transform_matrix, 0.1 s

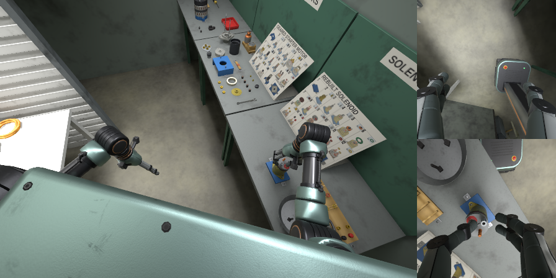R 481 -229 952, -3 5 -100, 5 100 5, 31, tips 0 -25 145, 12 23 146, -12 23 147. L 293 359 979, 0 0 -100, 0 -100 0, 126, tips 0 75 145, 12 -74 147, -12 -74 147. Base. Camera 118 18 1660, 49 12 -86, 25 -97 0
right matrix: -0.998 0.049 -0.026 0.481 0.047 0.998 0.047 -0.229 0.028 0.046 -0.999 0.952; gripper: 0.031; thumb: 0.000 -0.025 0.145; index: 0.012 0.023 0.146; middle: -0.012 0.023 0.147
left matrix: 1.000 0.002 0.001 0.293 0.002 -1.000 0.001 0.359 0.001 -0.001 -1.000 0.979; gripper: 0.126; thumb: 0.000 0.075 0.145; index: 0.012 -0.074 0.147; middle: -0.012 -0.074 0.147
base: 0.000 0.000 0.000

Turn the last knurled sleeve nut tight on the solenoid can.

right matrix: -0.940 -0.336 -0.058 0.478 -0.339 0.939 0.064 -0.225 0.033 0.080 -0.996 0.954
left matrix: 1.000 0.002 0.002 0.293 0.002 -1.000 0.002 0.359 0.002 -0.002 -1.000 0.979
